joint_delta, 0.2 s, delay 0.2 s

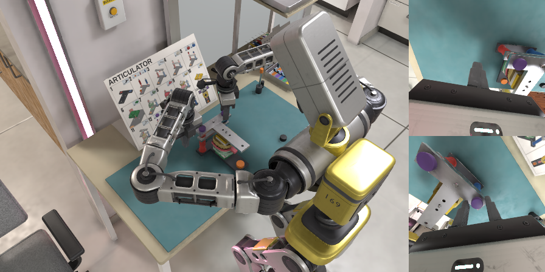R joints 95 17 -92 91 -86 90 17, 439 -19 153, 0 0 -100, 83 -55 0, 36. L joints 89 46 -85 108 91 -95 55, 424 182 155, 0 0 -100, -12 -99 0, 0. Torso joints 387. Base. Camera -203 657 1138, 48 -43 -77, -67 -74 -1

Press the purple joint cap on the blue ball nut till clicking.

R516500512497515517494464 L501489513595514490257501 T504 B500500500
